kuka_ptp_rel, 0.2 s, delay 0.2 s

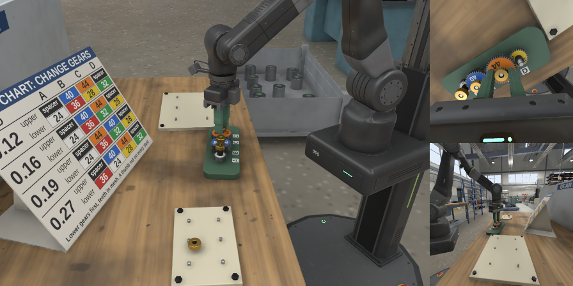R joints 9 30 97 0 53 -131, 474 -134 67, 0 0 -100, -85 -53 0, 23. Torso joints 393. Camera 924 622 529, -43 -75 -50, -87 49 0

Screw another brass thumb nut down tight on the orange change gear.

PTP_REL {A1 0.02, A2 -0.01, A3 0.02, A4 0.07, A5 -0.08, A6 25.33}
GRIP(15.4)
